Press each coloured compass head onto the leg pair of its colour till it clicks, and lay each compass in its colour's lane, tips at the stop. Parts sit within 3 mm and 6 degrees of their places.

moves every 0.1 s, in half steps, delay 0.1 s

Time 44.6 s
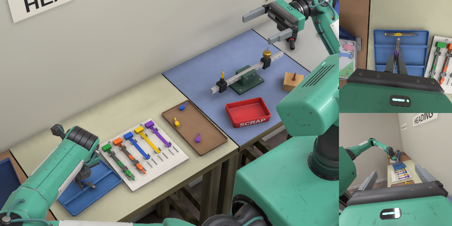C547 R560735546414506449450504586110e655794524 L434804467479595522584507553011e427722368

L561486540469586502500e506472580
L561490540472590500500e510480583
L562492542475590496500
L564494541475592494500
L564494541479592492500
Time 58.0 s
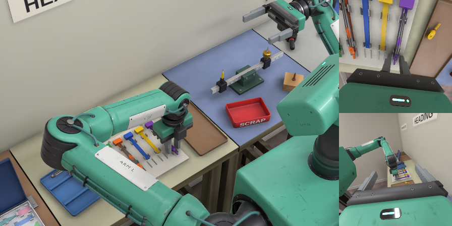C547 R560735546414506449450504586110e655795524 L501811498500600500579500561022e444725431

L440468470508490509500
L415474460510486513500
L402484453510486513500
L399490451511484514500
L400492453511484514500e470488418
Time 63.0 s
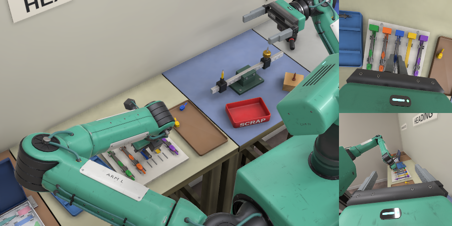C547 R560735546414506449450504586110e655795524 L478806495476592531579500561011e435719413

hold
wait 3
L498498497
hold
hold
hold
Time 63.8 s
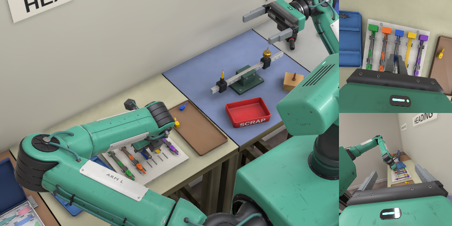C547 R560735546414506449450504586110e655795524 L478806495476592531579500561011e435720414

L499508498
L499516498
L500518500
L500514500501500502512
L501508497
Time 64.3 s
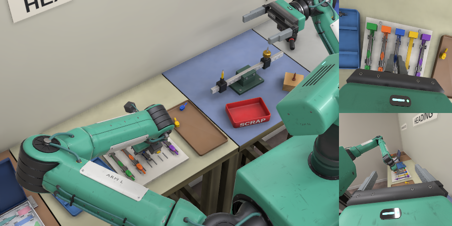C547 R560735546414506449450504586110e655795524 L478809495476592531579500561011e435722414

hold
hold
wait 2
L500484500
L501472502498508501500
L509472511489534509500e510470513
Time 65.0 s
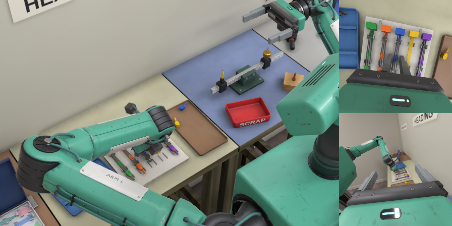C547 R560735546414506449450504586110e655795524 L478810495476592531579500561023e435722414

L517478520480560514500e524464532
L525482530476578519500e525468539
L526486531475586520500e526476540
L524490532474590518500e530478543
L524494532474592518500
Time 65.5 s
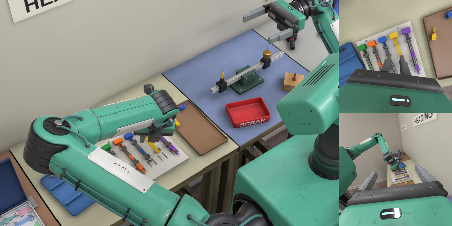C547 R560735546414506449450504586110e655794524 L482804502480594527598519506023e440713422

L526494531475592517500
L526494531477594516500
L524496532478594513500
L524496532479594512500e523506535
L527496533481594511500e527506537
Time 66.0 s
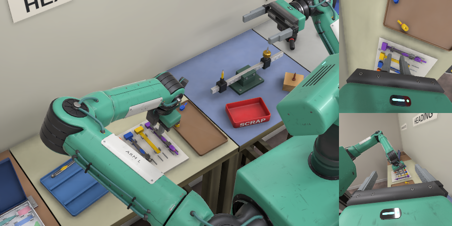C547 R560735546414506449450504586110e655795524 L489803512486597520562524425023e447711432

L527498533482594509500e527512537
L524498532482596509500
L524498532484596507500
L526500531484596505500
L524500532486596504500
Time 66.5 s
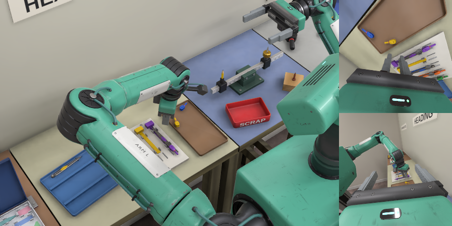C547 R560735546414506449450504586110e655795524 L496802521491599513485511402023e454715442

L524500532488596503500
L524502532487596501500
L526504531488596500500
L527504533490596499500e538528536
L523506531492590498500e538524533
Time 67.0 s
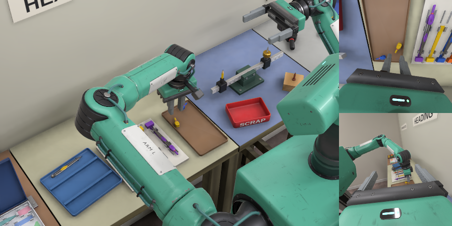C547 R560735546414506449450504586110e655795524 L503803531497600504409499459023e462723451

L520508525493580497500
L515510517496556498500
L508508509499534498500
L504504502500516500500
L500500500
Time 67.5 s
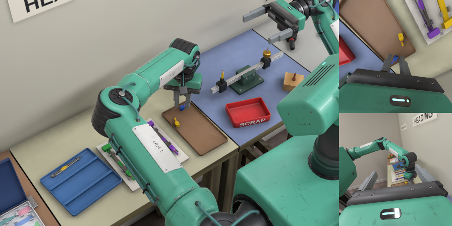C547 R560735546414506449450504586110e655795524 L508806538500600499402500521023e469729457

L499498498500500500500
hold
hold
L498504497502500499500
L496510498503502501500
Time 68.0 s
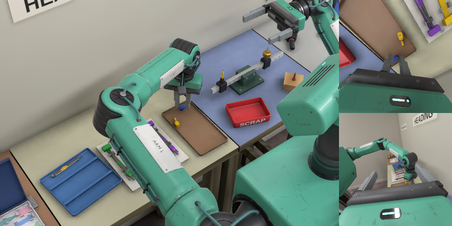C547 R560735546414506449450504586110e655795524 L508806538500600499403500523023e469729457

L495516499503502501500
L496518498
L498518497
L501516497
L504510500
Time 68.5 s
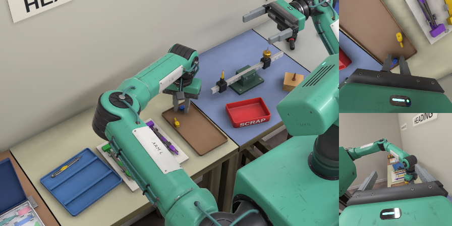C547 R560735546414506449450504586110e655795524 L507811538500600500403500524023e469731457

L507502500
L511496498502496499500
L512496493502492499500
L511498491500492500500
L508498490500492500500
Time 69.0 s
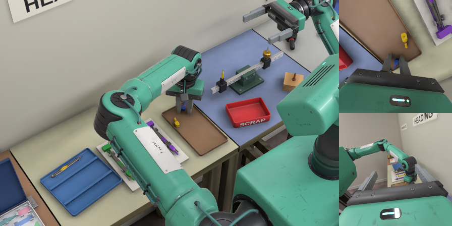C547 R560735546414506449450504586110e655795524 L510812538500600501402500520023e469732457

L507498491500492500500
L505498492
L504498495500498500500
hold
hold
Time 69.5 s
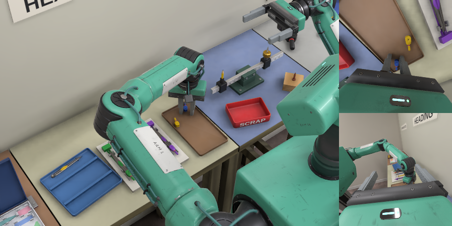C547 R560735546414506449450504586110e655795524 L511812537500600501401500516023e470732457

hold
L498498508500486500500
L497496518500474500500
L498496520500476500500
L500498516500482500500
L501498509501490502500
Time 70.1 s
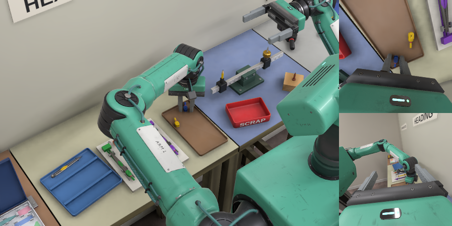C547 R560735546414506449450504586110e655795524 L511812540500600500400500502023e472732459

hold
hold
L498498497502500499477
hold
hold
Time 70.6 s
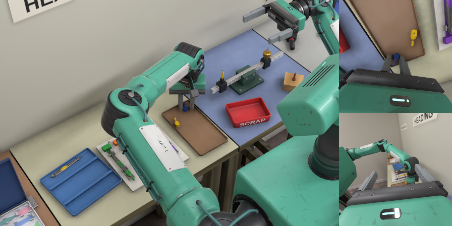C547 R560735546414506449450504586110e655795524 L511812542500600501400500497019e473733460

L501498497
hold
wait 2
L499488498
L498478497500496500500
L495470484500478500500
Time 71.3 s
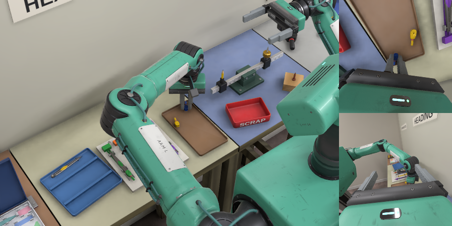C547 R560735546414506449450504586110e655795524 L511811542500600501400500497011e473732460

L491468473500456500500
L484472461500434500500e474466480
L481478448500416500500
L479484445500408500500
L479490445497406499500
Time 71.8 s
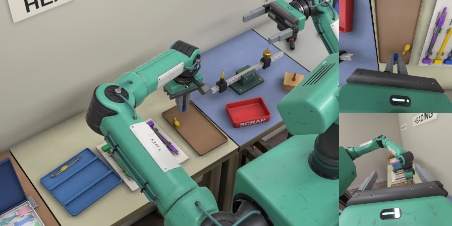C547 R560735546414506449450504586110e655795524 L507804533499600501418500443011e466724454

L479490445499404498500
L480492442500402500500
L480494442498404501500e473470467
L481496444498404501500e480468470
L479496445501404502500e479470468
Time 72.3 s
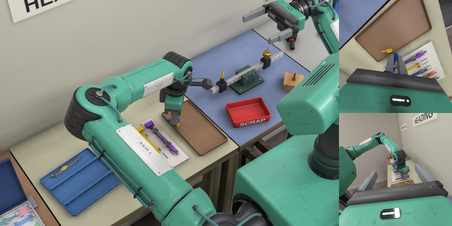C547 R560735546414506449450504586110e655795524 L502802518499600500495500400011e457716445

L479496445500402500500e478474467
L479498445500402500500
L479500445500404500500
L479500445500404500500
L481500444498404501500e486474469
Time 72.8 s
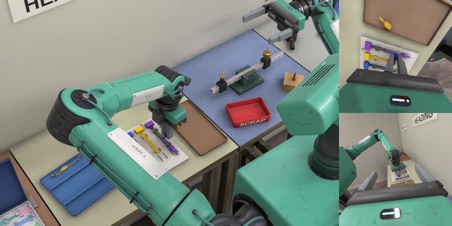C547 R560735546414506449450504586110e655795524 L496802503500600500577500436011e451708434

L481502444498402501500e489472469
L479504445500404500500e487476466
L479508445501406502500e484486465
L480508447499410503500e473508463
L484510454500420500500e473518467
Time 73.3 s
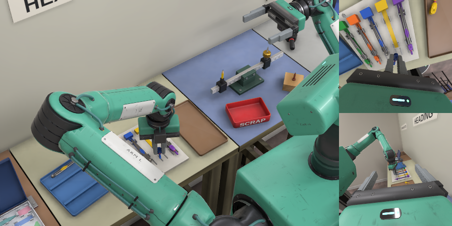C547 R560735546414506449450504586110e655795524 L491804488500600500598500521011e446701424

L486514464500438500500e470532469
L491514477500460500500e480532482
L496512486500476500500
L500506493
hold
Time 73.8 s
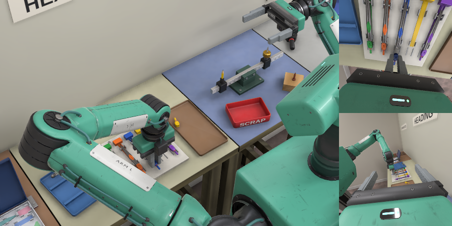C547 R560735546414506449450504586110e655795524 L488807482501600500580500560011e440706417

L499500498500500500500
hold
hold
L501498497
L502502499
L503510501501502502500
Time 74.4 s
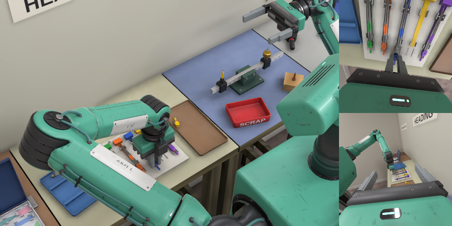C547 R560735546414506449450504586110e655795524 L488808482501600500579500561011e440706417

L501516502
L498512501502502499500
L495506503
L494502506
L492500510
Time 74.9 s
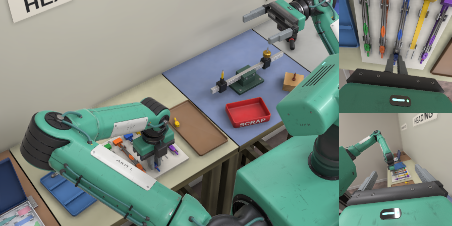C547 R560735546414506449450504586110e655795524 L488811483501600500580499560011e440708418

L488500514
L487500517
L485500518
L486500515
L488500514
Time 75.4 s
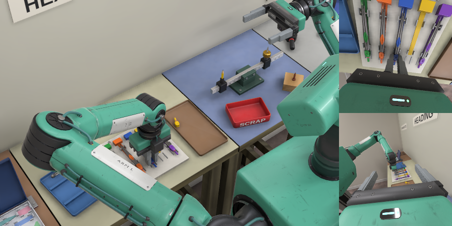C547 R560735546414506449450504586110e655795524 L485811486501600499580499560011e440710420

L488500514
hold
hold
L492500507
L497500499
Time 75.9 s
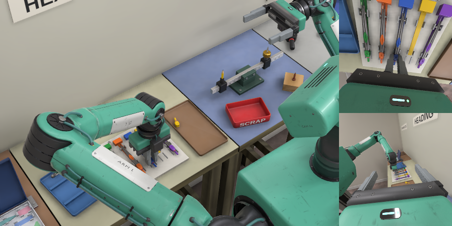C547 R560735545414506449450503586110e655795524 L485811486502600498580500560011e440710420

L501500495
L504500491
L506500490
hold
hold
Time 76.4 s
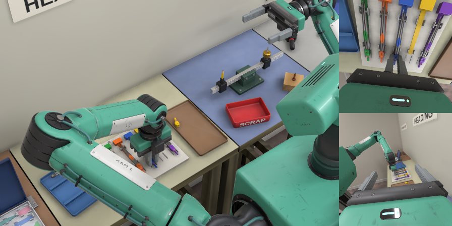C547 R560735546414506449450504586110e655795524 L486811486501600500580499560011e440709419

hold
L498500501
L495500503
L493500504
L495500503500500500511
hold
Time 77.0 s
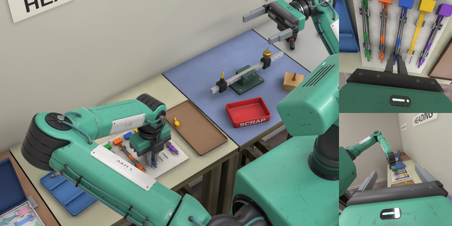C547 R560735546414506449450504586110e655795524 L485811486501600500580499560011e440710419

hold
hold
hold
hold
L501488497
L496478498501502502516
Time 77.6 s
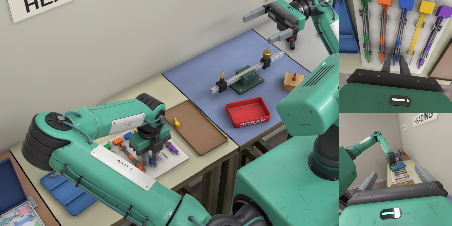C547 R560735546414506449450504586110e655795524 L485811487501600500580499560022e440710419

L479470496503514498500
L456468493508530493500e477498449
L429472491513548490500e464512424
L411480488517562490500e459532412
L402488488520568490500e463540410
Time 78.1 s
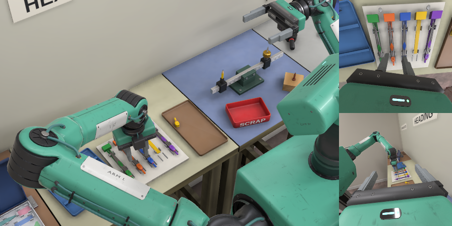C547 R560735546414506449450504586110e655795524 L473803486506600507593492535038e435709408

L401492487523570491500e469544413
L400494488525570495500e476546421
L400498488527570498500e482546431
L401502489530570499500e487550443
L406506491531566500500e491546454
